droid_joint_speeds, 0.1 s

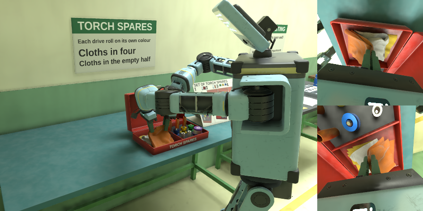R joints 104 28 -120 101 -94 58 -155, 449 -124 86, 10 7 -99, -74 68 -3, 9. L joints 88 -2 -99 50 -77 74 99, 504 -57 92, -14 -21 -97, 76 -65 3, 3. Torso joints 519. Base. Camera 22 1104 665, 34 -88 -32, -93 -37 4

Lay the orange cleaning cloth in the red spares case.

[-0.03, -0.06, -0.09, -0.05, -0.25, -0.02, 0.20, 0.96, -0.09, -0.09, 0.04, -0.25, -0.02, -0.14, -0.25, 1.00, 0.000, 0.000, 0.000, 0.00]
